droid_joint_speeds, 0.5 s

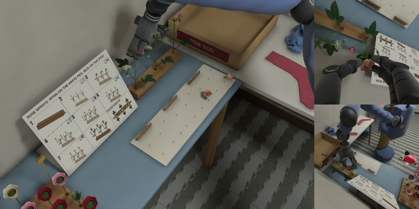R joints 22 124 -31 81 -67 27 25, 461 -1025 270, 32 -18 -93, 60 79 5, 23, tips 0 -23 176, 15 21 177, -15 23 178. Torso joints 473. Base. Camera 730 -60 1183, -22 -58 -78, -94 35 0

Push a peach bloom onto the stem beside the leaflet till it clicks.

[-0.01, 0.01, 0.02, -0.01, -0.01, 0.02, -0.01, 0.95, 0.000, 0.000, 0.000, 0.000, 0.000, 0.000, 0.000, 0.000, 0.000, 0.000, 0.000, 0.000, 0.000]
